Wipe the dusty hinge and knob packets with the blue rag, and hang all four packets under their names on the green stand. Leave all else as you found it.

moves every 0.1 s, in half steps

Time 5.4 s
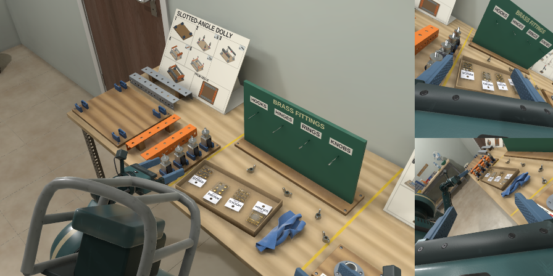C542 R547707374453528584585542533110e551755292 L461730479575520563566474430110e387770399

hold
R500496500 L500496500
R500488500e500488500 L500488500e500488500
R500476500e498474499 L500476500e501474498
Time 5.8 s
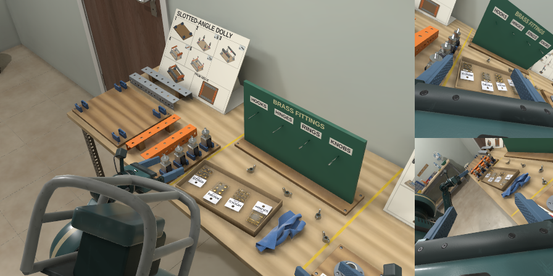C542 R547705374453528584585542533110e552754292 L461728479575520563566474430110e387769399

R500464500e498464499 L500464500e501462498
R500456500e502456501 L500454500e500458504
R500446500e507450504 L500446500e500456512
R500450500e505454503 L500450500e500458507
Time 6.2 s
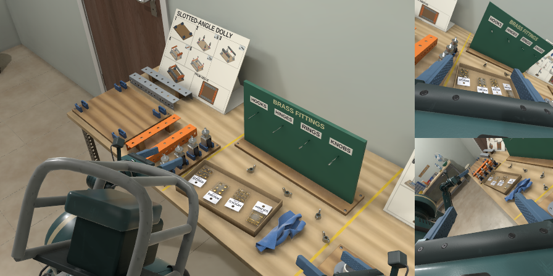C542 R547695374453528584585542533110e552745293 L461718479575520563566474430110e387760400

R500458500e500458500 L500458500e499458502
R500460500e498460499 L500460500e498458499
R500458500e500458500 L500460500e500458500
R500458500e500458500 L500458500e500460500
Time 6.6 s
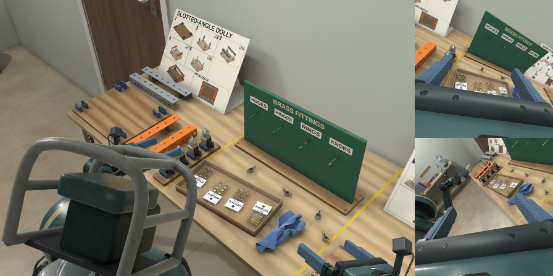C542 R547686374453528584585542533110e552735293 L461709479575520563566474430110e387751401

R500462500e498460499 L500462500e501460498
R500462500e498462499 L500462500e499460497
R500460500e498460499 L500462500e501460498
R500458500e500458500 L500458500e500458500
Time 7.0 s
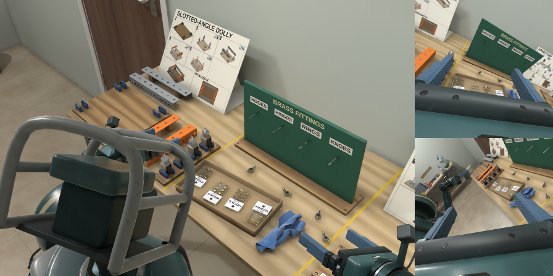C542 R547677374453528584585542533110e552727293 L461700479575520563566474430110e387742400

R500458500e500458500 L500458500e500458500
R500460500e498460499 L500460500e501458498
R500458500e500458500 L500458500e500458500
R500460500e498460499 L500460500e499458497
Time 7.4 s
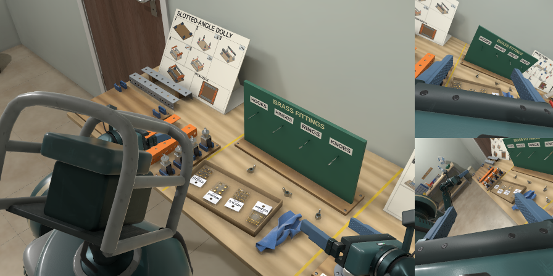C542 R547668374453528584585542533110e552717293 L461691479575520563566474430110e387733400

R500470500e492466497 L500468500e500460488
R500482500e492478497 L500482500e500472488
hold
hold
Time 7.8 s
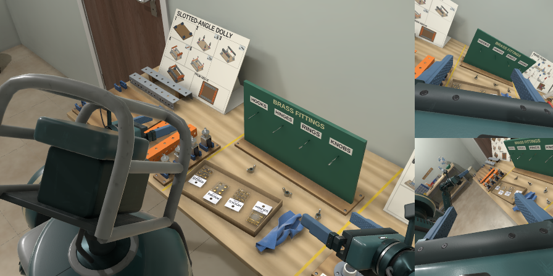C542 R547665374453528584585542533110e551712292 L461688479575520563566474430110e387727399

hold
hold
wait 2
B500503501
B501507502
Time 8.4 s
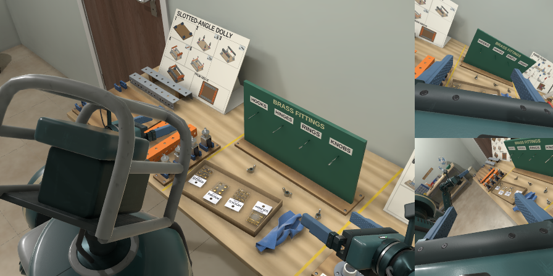C542 R547665374453528584584542533110e551713293 L460688479575520563566474430110e387727399

B502512503
B503516505
B503520506
B504523507
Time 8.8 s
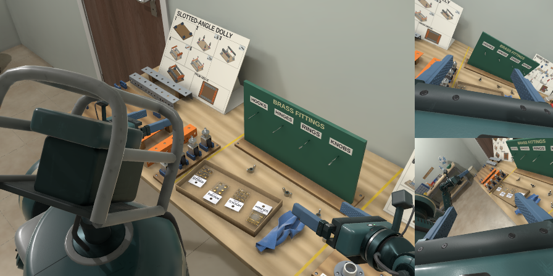C542 R543665381452528583584542534110e548713300 L455688485574520564567474431110e383727404

B504526508
B505530509
B505533509
B506535510
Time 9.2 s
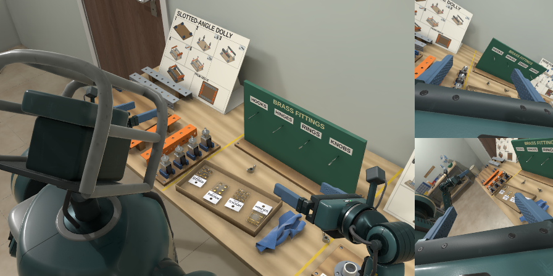C542 R536665395450528582583542537110e543713314 L445688496572520566569474432110e375727414

B506536511
B506537511
B506537511
B506538511
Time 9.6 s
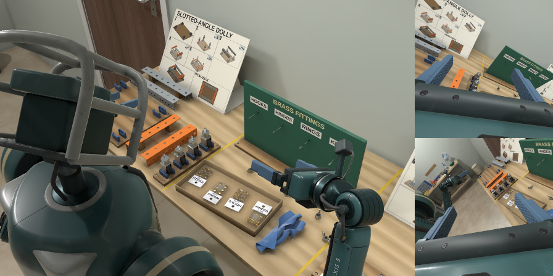C542 R526665412447528580582542539110e536713331 L432688510570520568571474435110e365727425

B506538511
B506537511
B505535511
B505534510
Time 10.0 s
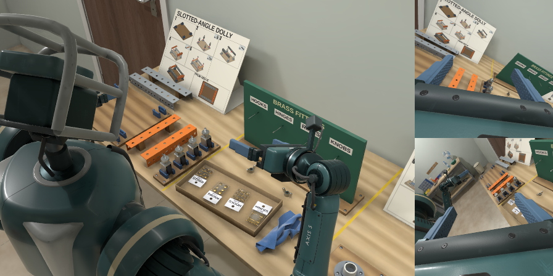C542 R515665429445528578581542542110e529712348 L419688524568520571573474437110e354727437

B505531509
B505528509
B504525508
B503522506
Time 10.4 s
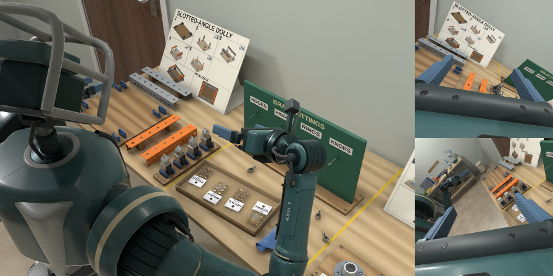C542 R507665442442528577579542544110e522712362 L407688534566520572575474439110e345727445

B503518505
B502514504
B502510503
B501505502
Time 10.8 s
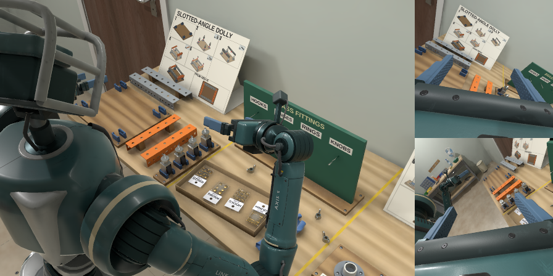C542 R502665448442528576579542545110e519712368 L402688540565520573575474440110e340727450

hold
hold
hold
hold
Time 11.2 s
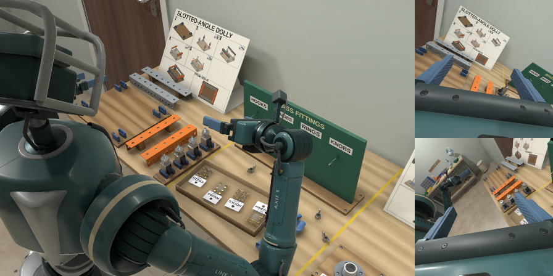C542 R502665449441528576579542545110e518712369 L401688540565520573576474440110e340727450

R494498501504498500500e499502494
R491494499512494500500e497504489
R487490499518492502500e496506481
R484486499524492503500e494506475
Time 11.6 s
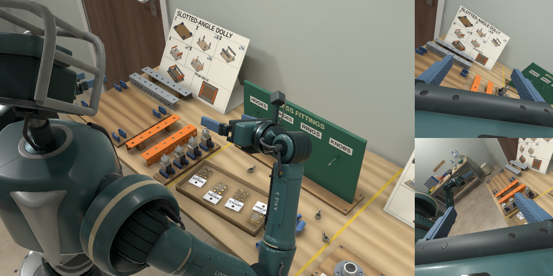C542 R500663449439522576577539551110e518713366 L401688540565520573576474440110e340727450

R482482498528492504500e491508469
R482478498534492507500e490508463
R485474498539496510500e489508458
R492472497540500511500e486508454
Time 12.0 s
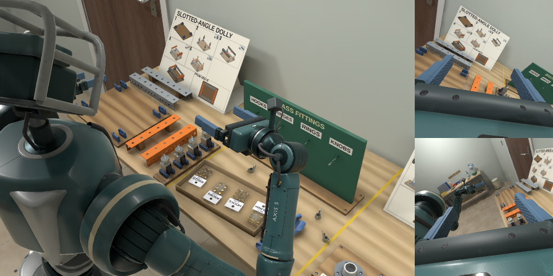C542 R497659448434500576573528563110e516715359 L401688540565520573576474440110e340727450

R500472496541506514500e486504451
R513474498541514518500e484502446
R528480501537524521500e484500443
R543488506532534520500e482496442
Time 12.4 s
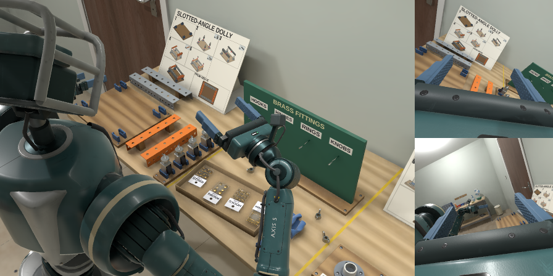C542 R499653448444470577576518562110e513715347 L401688540565520573576474440110e340727450

R557504510523542519500e481492443
R570526513513548520500e481488443
R579548514500554519500e484486443
R581574513486558515500e484482446
